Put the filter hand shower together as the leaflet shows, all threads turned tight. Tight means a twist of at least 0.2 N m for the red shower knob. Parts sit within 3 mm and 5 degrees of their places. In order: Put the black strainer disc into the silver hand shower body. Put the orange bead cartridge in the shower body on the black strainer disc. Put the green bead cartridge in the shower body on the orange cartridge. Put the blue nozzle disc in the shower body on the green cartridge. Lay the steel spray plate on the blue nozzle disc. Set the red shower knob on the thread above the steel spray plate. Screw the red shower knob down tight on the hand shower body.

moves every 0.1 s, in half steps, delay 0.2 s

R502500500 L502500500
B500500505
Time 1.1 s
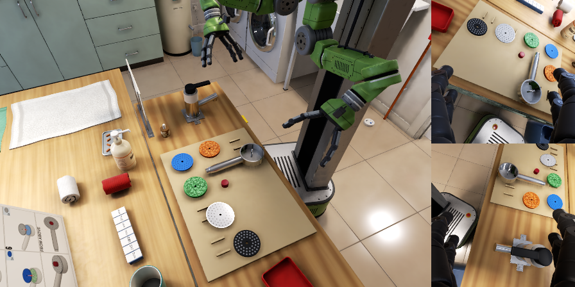C548 R504647480522575438420478444126t518426647i518574647m482574647r482426647e564614534 L563653381436572474436468570126t518574647i518426647m482426647r482574647e580621469

B500500518
R502498500 B500500536
B500500551
B500500562
B500500568
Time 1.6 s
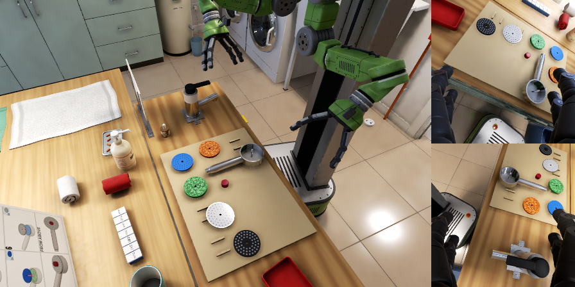C548 R505647473527575440424478439126t518426647i518574647m482574647r482426647e562614532 L570653379438572470432468566126t518574647i518426647m482426647r482574647e581621468

B500500568
B500500562
B500500551
B500500537
B500500519
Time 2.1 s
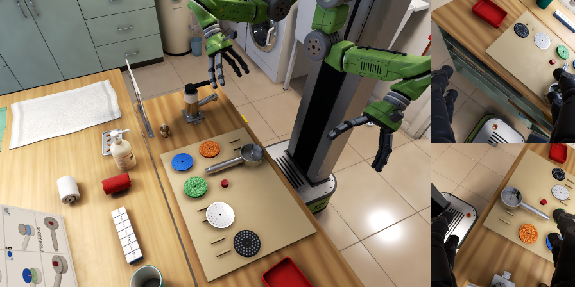C548 R512647450540575448440478423126t518426647i518574647m482574647r482426647e554614521 L597653373446572456418468548126t518574647i518426647m482426647r482574647e587621463

hold
hold
hold
hold
hold
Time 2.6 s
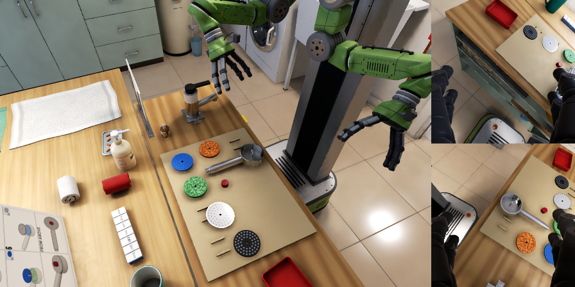C548 R514647446542575450444478420126t518426647i518574647m482574647r482426647e552614517 L603653373449572454416468544126t518574647i518426647m482426647r482574647e589621462

R490496513506506503500 L491500477495508493500t500499500i500501500m500501500r500499500
R477494528511512505500 L479500451490516485500t500493500i500507500m500507500r500493500
R460490546519520506500 L468498426487528476500t500488500i500512500m500512500r500488500
R447486556525526509500 L459496405481534472500t500489500i500511500m500511500r500489500
R440484564527530513500 L450496392480538467500t500491500i500511500m500511500r500489500
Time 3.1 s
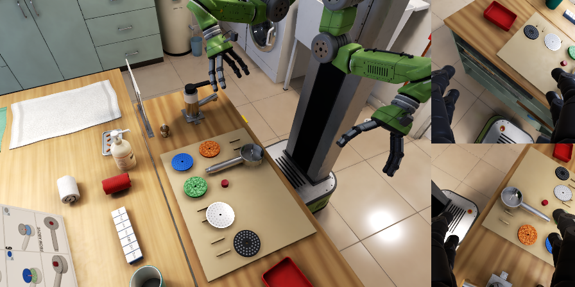C548 R510646450538579452440481422126t518426647i518574647m482574647r482426647e552613518 L600654367450574455418477552123t518570647i518431647m482431647r482569647e594623462

R436486567527532513500 L442496395480540467500t500494500i500511500m500511500r500489500
R435486571526534515500 L422496423480542467500t500495500i500511500m500511500r500489500
R433486571524536515500 L402496460480544467500t500495500i500509500m500509500r500491500
R433486573522536517500e492502503 L389496501482544468500t500494500i500504500m500504500r500496500e506500483
R433486573522538519500e490508503 L386496531482544468500t500492500i500503500m500503500r500497500
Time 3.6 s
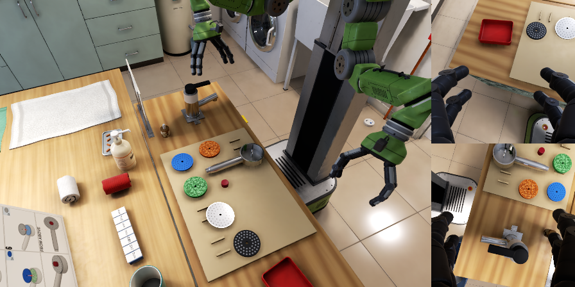C548 R493643467516592464421490439126t518426647i518574647m482574647r482426647e551608519 L584654343457580459440509580092t518556647i518448647m482448647r482552647e608628443

R435486573520538520500e492510503 L385498539483544470500t500499500i500508500m500508500r500492500e504504500
R437484571518538520500 L384496525485546472500t500487500i500527497m500527497r500473497
R436484569516538522500 L386496493487546472500t500499500i500500499m500500499r500500499
R436488567513536524500 L390498463487546470500t500499499i500493500m500493500r500507500
R438488563511534523500 L393498449489546473500
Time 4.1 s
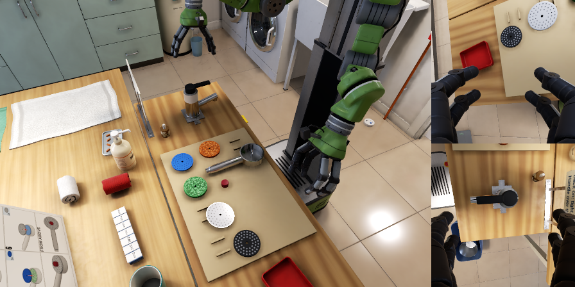C548 R475639486491597479407484467126t518426647i518574647m482574647r482426647e548609520 L553653348465586462482534592064t518545647i518465646m482465646r482535646e609628437

R445488558510532521500 L401498452491544475500
R458490548506526517500 L424496463492534481500
R474492535505518513500 L448496476493524487500
R490496519 L477496489497514494500
R499496508502502504500 L494496497
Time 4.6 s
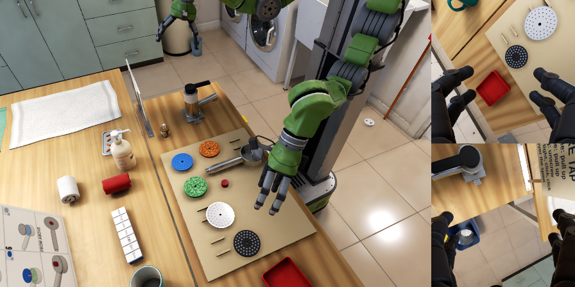C548 R460637501471595492405470491126t518426647i518574647m482574647r482426647e546612521 L528654337472590466524541588078t518547646i518453647m482453647r482547647e592624416

R502498500500500502500
hold
hold
hold
R502504502 L502502502
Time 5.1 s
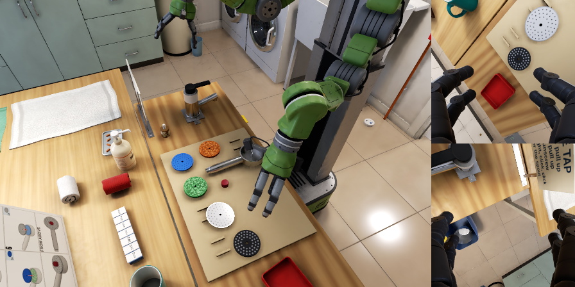C548 R459636502468595493406468493126t518426647i518574647m482574647r482426647e546613521 L526653336472590466529541587079t518547646i518453647m482453647r482547647e589623413

R502514502e500514500 L502512502e500514500
R504526502e498530500 L504526502e500530500
R502540502e498542500 L502540502e500542500
R502550502e500546500 L502550500e500546500
R502554502e502548500 L500554500e500548500
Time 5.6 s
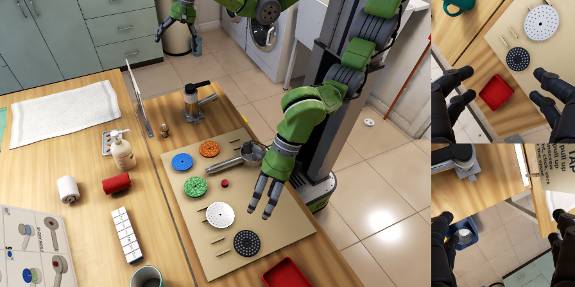C548 R459641502468595493406468493126t518426647i518574647m482574647r482426647e546616521 L526658336472590466528541587079t518547646i518453647m482453647r482547647e590626414

R502550500e500548500 L502550500e500548500
R502546500e498548500 L502544502e500546500
R502544502e498548500 L502544502e500546500
R502544502e498546500 L502542502e498546500
R500544502e498544500 L502544500e498546500
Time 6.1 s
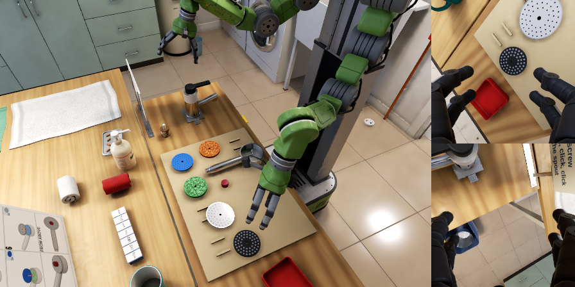C548 R459654502468595493406468493126t518426647i518574647m482574647r482426647e546629521 L526671336472590466528541587079t518547646i518453647m482453647r482547647e590638414

R500542500e498544500 L502542500e498544500
R502538500e498542500 L502540500e498542500
R502530500e496538500 L502530502e496540498
R502516502e496524500 L502516502e496526498
hold
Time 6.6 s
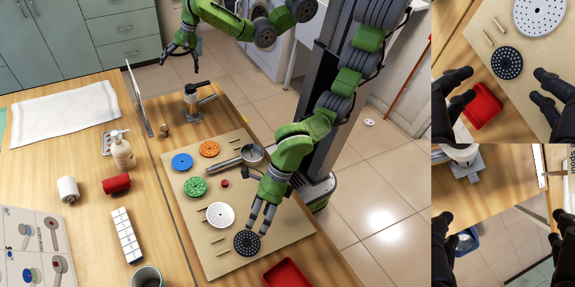C548 R459666502468595493406468493126t518426647i518574647m482574647r482426647e546641521 L526683336472590466528541587079t518547646i518453647m482453647r482547647e590650414

hold
hold
hold
L500500500t500498500i500501500m500501500r500499500
L495510493507500495500t500494500i500505500m500505500r500495500
L489520487516500488500
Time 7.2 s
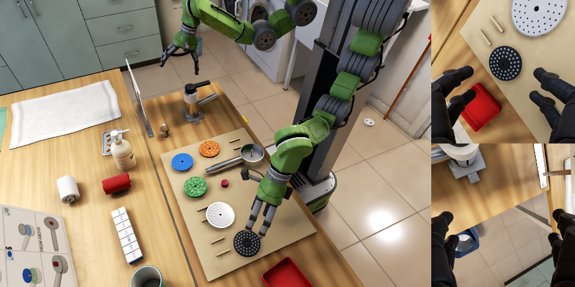C548 R459667503468595493406468493126t518426647i518574647m482574647r482426647e546644521 L527684336472590466528541587079t518547646i518453647m482453647r482547647e590654413

L482530478524500481500t500495500i500505500m500505500r500495500
L479536473527498477500t500499500i500501500m500501500r500499500
L479538473529498477500t500490499i500515498m500515498r500485498
L481536476529500477500t500498500i500502500m500502500r500498500
L486536480524500481500t500491500i500513499m500513499r500487499
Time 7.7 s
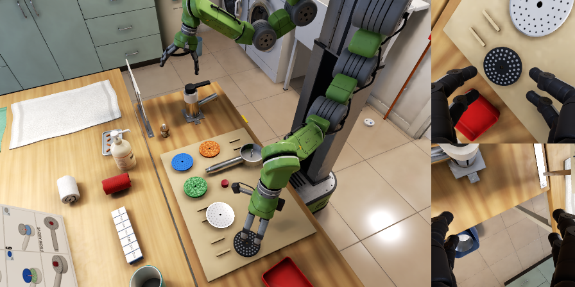C548 R459667503468595493406468493126t518426647i518574647m482574647r482426647e546644521 L523690332484597481532523592067t518541646i518458647m482458647r482542647e581647402

L491538489518500486500t500503501i500495501m500495501r500505501
L498534498509500493500
L502526502
L504514502i500497500m500497500r500503500
hold
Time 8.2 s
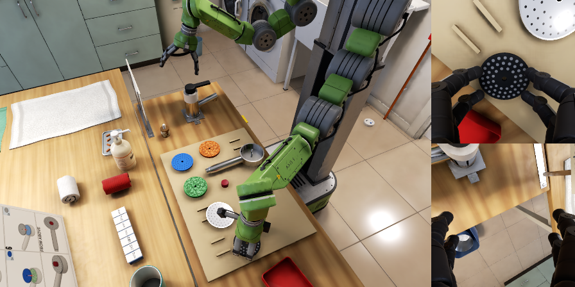C548 R459667502468595493406468493126t518426647i518574647m482574647r482426647e546644521 L520701328500600500534500594058t518537647i518464647m482464647r482536647e569634388

hold
L500500502
Lt500497500i500503500m500503500r500497500
Lt500491500i500508500m500508500r500492500
Lt500496499i500506499m500506499r500494499
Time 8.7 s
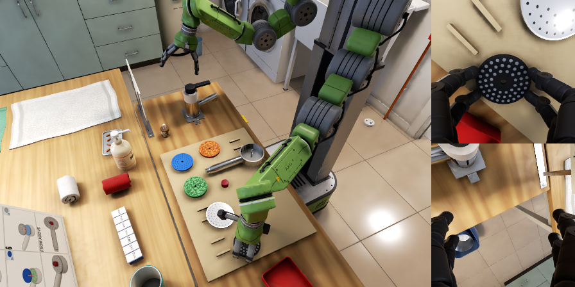C548 R459667502468595493406468493126t518426647i518574647m482574647r482426647e546644521 L520703328500600500534500594062t518539647i518461647m482461647r482539647e569635388

Lt500495499i500508499m500508499r500492499
Lt500493498i500510498m500510498r500489498
Lt500493499i500511498m500511498r500489498
Lt500494499i500512498m500512498r500488498
Lt500493499i500513498m500513498r500486498
Lt500492498i500515497m500515497r500485497
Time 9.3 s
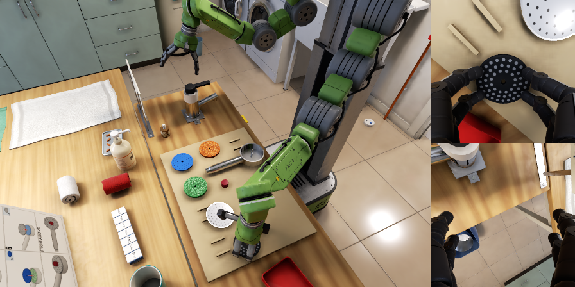C548 R459667502468595493406468493126t518426647i518574647m482574647r482426647e546644521 L520702328499600500534500594050t519532646i518466646m482466646r482534646e569635388

Lt500491499i500516497m500516497r500483497
Lt500490498i500518496m500517496r500482496
Lt500489498i500519496m500519496r500480496
Lt500488497i500520495m500520495r500479495
Lt500487497i500522495m500522495r500478495
Lt500486496i500523494m500523494r500476494
L502500502t500485496i500524493m500524493r500475493
L502492502t500484496i500526493m500526493r500474493
L502478502t500483495i500527492m500527492r500472492
L502448502500500500500t500482495i500528492m500528492r500471492
L503428510t500481495i500530491m500530491r500470491
L508432539t499480494i500531490m500531490r500468490
L510448572t499479494i500532490m500532490r500467490
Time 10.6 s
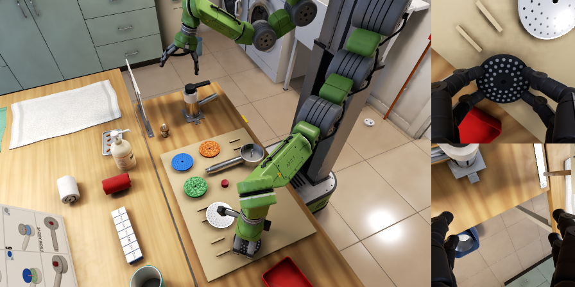C548 R459667502468595493406468493126t518426647i518574647m482574647r482426647e546644521 L520696328499600500534500594049t519532646i518466646m482466646r482534646e569634388

R502500502 L511472596i500533489m500533489r500466489
L512490606t499478493i500535488m500534488r500464488
L513500610t499477492i500536487m500536487r500463487e532534570
L513500610
L513502610
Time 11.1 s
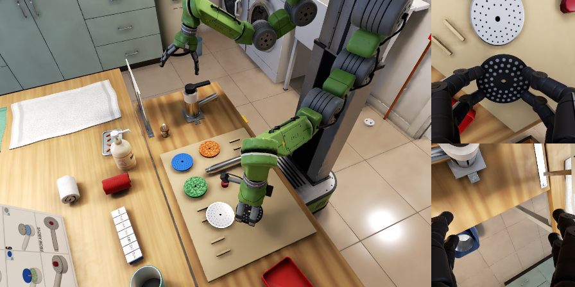C548 R459667503468595493406468493126t518426647i518574647m482574647r482426647e546644521 L522687349499600499534501594049t519531646i518466646m482467646r482535647e575638402

L513502610
L513500610
L514500608
L514502608
L514502608e541506547
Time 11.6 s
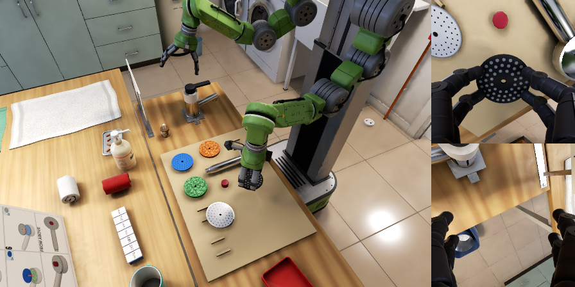C548 R459667502468595493406468493126t518426647i518574647m482574647r482426647e546644521 L526686377499600499534501594049t519531646i518466646m482467646r482535647e586644420

L514504608e540506541
L512506602e538506535
L511508582e531504524
L509510557e522502515
L505508531
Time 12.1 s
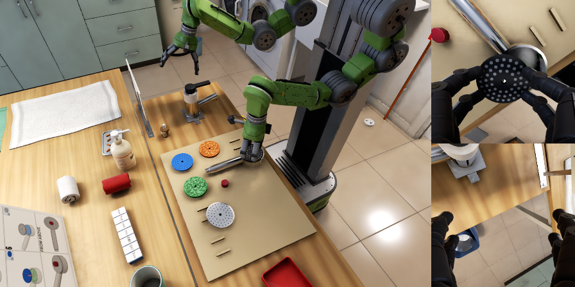C548 R459667503468595493406468493126t518426647i518574647m482574647r482426647e546644521 L529687404499600499534501594049t519531646i518466646m482467646r482535647e597645432

hold
hold
hold
hold
hold
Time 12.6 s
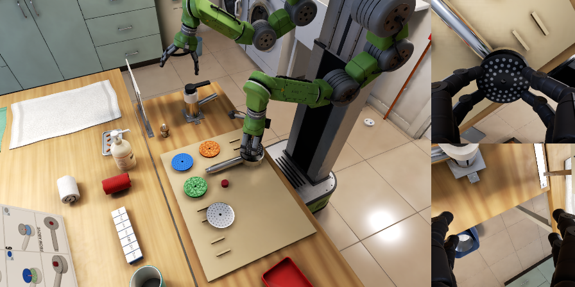C548 R459667502468595493406468493126t518426647i518574647m482574647r482426647e546644521 L529689410500600500534500594049t519531646i518466646m482467646r482534647e600645434

L504498502
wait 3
L504502500
L504506500
L504510498
L504510498
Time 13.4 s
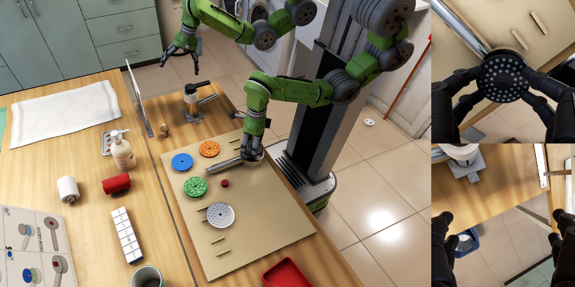C548 R459667503468595493406468493126t518426647i518574647m482574647r482426647e546644521 L530689410500600500534500594049t519531646i518466646m482467646r482534647e600645434

L504510500
L504510500
L502512500
L502512500
L502510500
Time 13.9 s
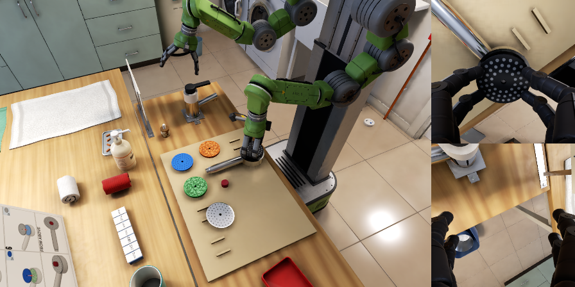C548 R459667503468595493406468493126t518426647i518574647m482574647r482426647e546644521 L530691410500600500534500594049t519531646i518466646m482467646r482534647e601647434

L502510500
L502510500
L502506500
hold
hold
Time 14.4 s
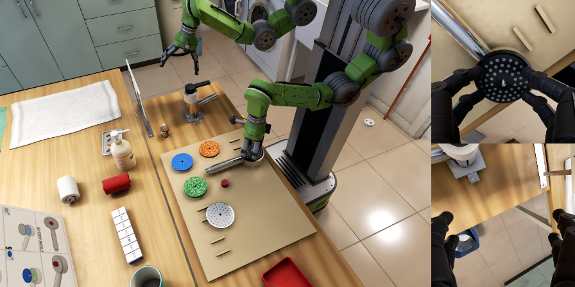C548 R459667503468595493406468493126t518426647i518574647m482574647r482426647e546644521 L530695410500600500534500594049t519531646i518466646m482467646r482534647e601648434

Lt499478493i500534488m500534488r500465488
Lt499491498i500518496m500518496r500481496
Lt499509501i500496500m500496500r500503500
Lt499516501i500486500m500486500r500513500
Lt499518500i500484500m500484500r500515500
Lt500510500i500488500r500512500
Lt500503500i500496500m500495500r500504500
Lt500499500m500499500
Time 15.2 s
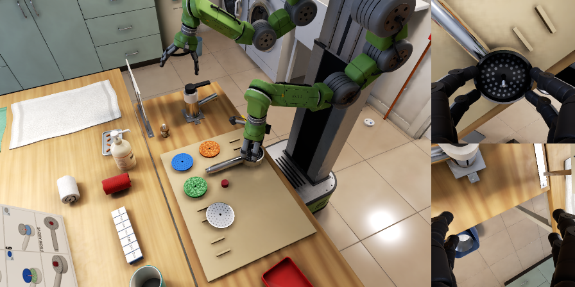C548 R459667503468595493406468493126t518426647i518574647m482574647r482426647e546644521 L530695410500600500534500594073t518545647i518457647m482457647r482544647e602648434

Lt500499500m500501500
hold
L502498502
L502496502
L502488500
L500474500
L487460505499500506500
L464458514498500520500
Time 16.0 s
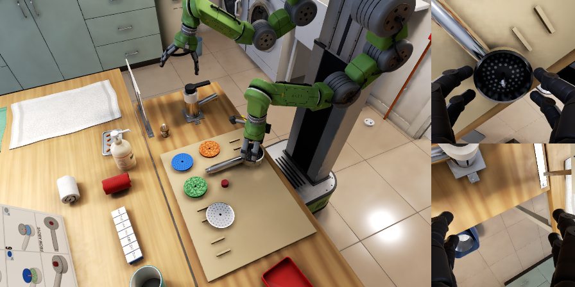C548 R459667503468595493406468493126t518426647i518574647m482574647r482426647e546644521 L530694410500600500534500594079t518548647i518452647m482452647r482548647e602648434

L437466523495500530500
L418484529494500536500
L410500532496500536500
L412506532496500536500
L422504527494500532500
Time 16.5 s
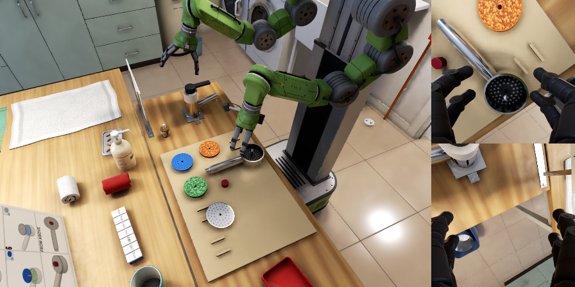C548 R459667503468595493406468493126t518426647i518574647m482574647r482426647e546644521 L518686414482598497533509594079t518548647i518452647m482452647r482548647e600648434

L443502520495500524500
L466500512498500516500
L487500507
hold
L502498500500500502500
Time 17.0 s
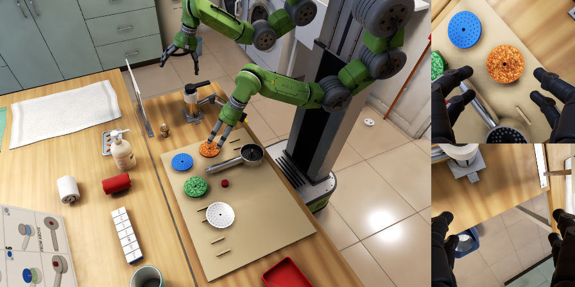C548 R459667503468595493406468493126t518426647i518574647m482574647r482426647e546644521 L499687420460591494530520593079t518548647i518452647m482452647r482548647e597653435

hold
hold
L494508499501500490500
L486518498504500480500
L478526497505500472500
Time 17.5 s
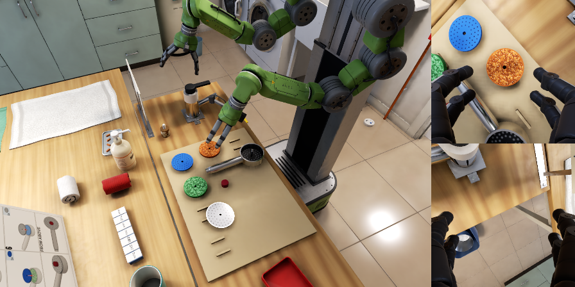C548 R459667503468595493406468493126t518426647i518574647m482574647r482426647e546644521 L499687420458591493529520593079t518548647i518452647m482452647r482548647e597653435

L474532495506500466500
L472532497506500464500
L476532497506500464500e413472486
L484532498503500470500e427478490
L490534499503500478500e447484492
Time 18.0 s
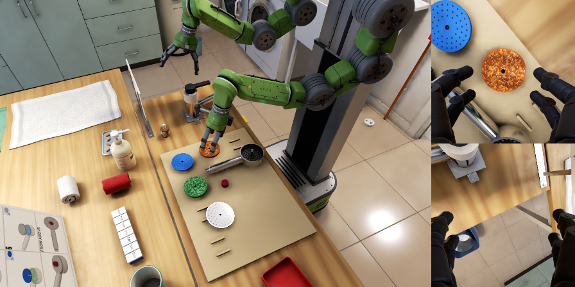C548 R459667503468595493406468493126t518426647i518574647m482574647r482426647e546644521 L493694419483599498533508594079t518548647i518452647m482452647r482548647e579647432

L496530500501500488500e472494495
L502524500
L504514498
hold
hold
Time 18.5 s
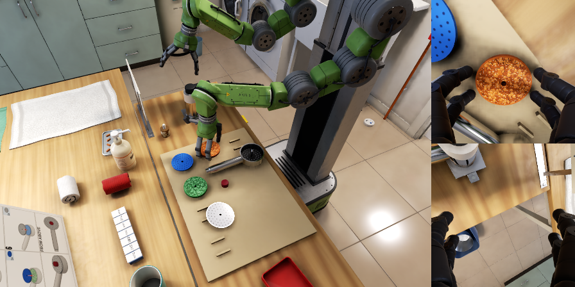C548 R459667503468595493406468493126t518426647i518574647m482574647r482426647e546644521 L491703419501600500534500594079t518548647i518452647m482452647r482548647e567644431

Lr500499500
Lt500498500i500503500m500503500r500497500
Lt500492500i500508500m500508500r500492500
Lt500489500i500512500m500512500r500488500
Lt500490500m500511500r500488500
Lt500502500i500505500m500505500r500490500
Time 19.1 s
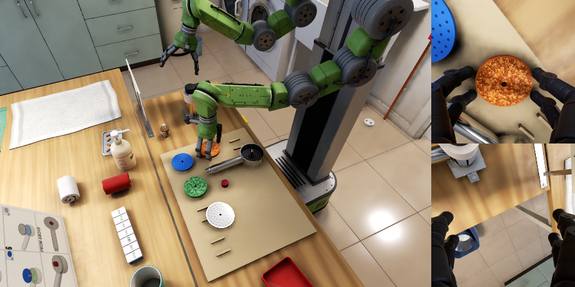C548 R459667503468595493406468493126t518426647i518574647m482574647r482426647e546644521 L491703419500600500534500594071t518543647i518456647m482456647r482547647e567644431

Li500499500m500499500r500495500
Li500499500r500495500
Lt500494499i500506499m500506499r500494499
Lt500486498i500517497m500517497r500484497
Lt500481497i500527495m500527495r500474495
Lt500482496i500527494m500527494r500473494
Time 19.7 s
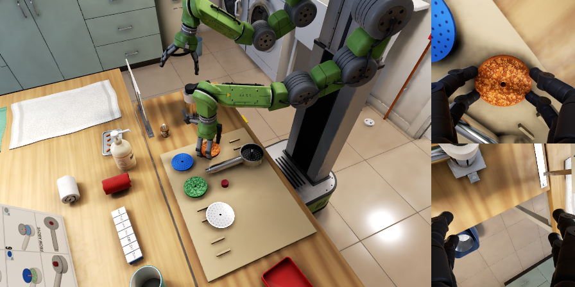C548 R459667503468595493406468493126t518426647i518574647m482574647r482426647e546644521 L491703419500600500534500594064t518540646i518460646m482460646r482540646e567644431

Lt500482497r500475495
hold
Lr500475495
L502500502
L502490502
L504474500
L504442498
L514422498
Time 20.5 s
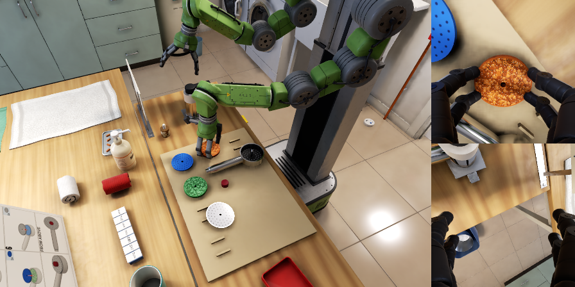C548 R459667503468595493406468493126t518426647i518574647m482574647r482426647e546644521 L491702419500600500534500594060t519538646i518462646m482462646r482538646e567644431

L546432489
L583458479
L606480474
L614494473
L614504473
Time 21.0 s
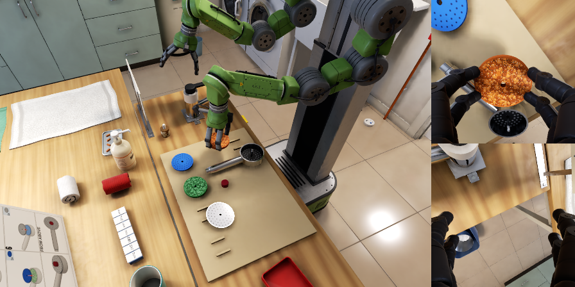C548 R459667503469595493405468493126t518426647i518574647m482574647r482426647e546644521 L502688417499600500534500594060t519538646i518462646m482462646r482538646e575641431

L606508474
L585510480
L562512487
L533508494
L512504497
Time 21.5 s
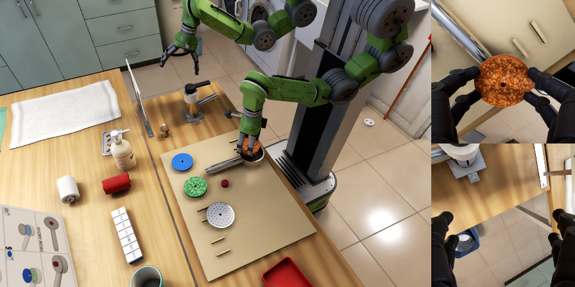C548 R459667503468595493406468493126t518426647i518574647m482574647r482426647e545644521 L528689410499600500534500594060t519538646i518462646m482462646r482538646e598644433

hold
hold
hold
L502502502
L502508502
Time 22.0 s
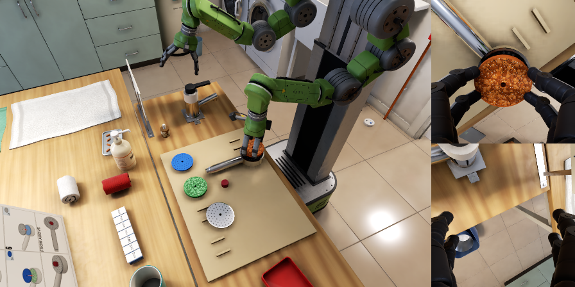C548 R459667503468595493406468493126t518426647i518574647m482574647r482426647e545644521 L530690410500600500534500594060t519538646i518462646m482462646r482538646e601645434

L502510502
L502512500
L502512500
L502510500
L502510500
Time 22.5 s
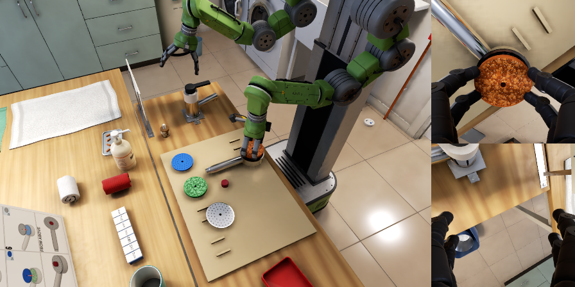C548 R459667503468595493406468493126t518426647i518574647m482574647r482426647e545644521 L530693410500600500534500594060t519538646i518462646m482462646r482538646e601645434

L502510500
hold
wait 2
Lt500491498i500513498m500514498r500487498
Lt500499500i500501500m500501500r500499500
Lt500501500i500499500m500499500r500501500
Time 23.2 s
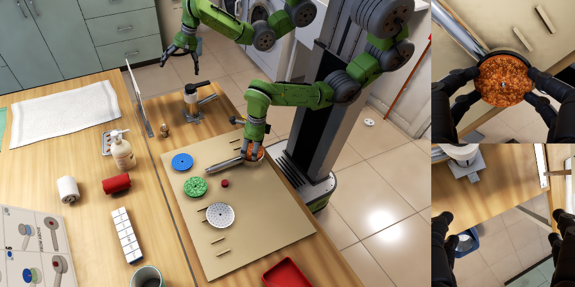C548 R459667503468595493406468493126t518426647i518574647m482574647r482426647e545644521 L530695410500600500534500594060t519538646i518462646m482462646r482538646e602647434

Lt500501500i500499500m500498500r500501500
Lt500502500i500499500m500498500r500502500
Lt500503500i500498500m500498500r500502500
Lt500508500i500492500m500493500r500508500
Lt500506500i500493500r500507500
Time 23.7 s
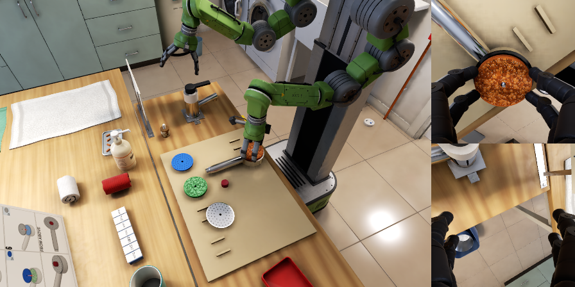C548 R459667503468595493406468493126t518426647i518574647m482574647r482426647e545644521 L530695410500600500534500594065t519541646i518460646m482459646r482540646e602647434

hold
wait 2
L502498502
Lt499500500
L502498500
L502486500500502502500
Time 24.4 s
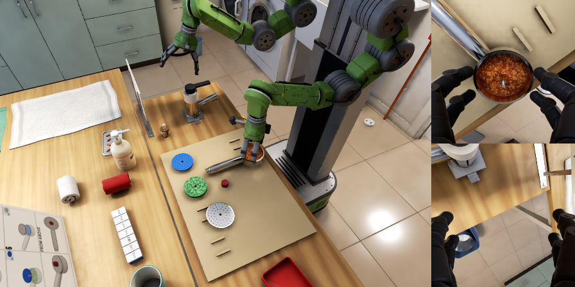C548 R459667503468595493406468493126t518426647i518574647m482574647r482426647e545644521 L530695410500600500534500594079t519547646i518453646m482453646r482548646e602647434

L500464500500504502500
L482452486495514507500
L452458464490530515500
L426474445488542521500
L411490435483546522500
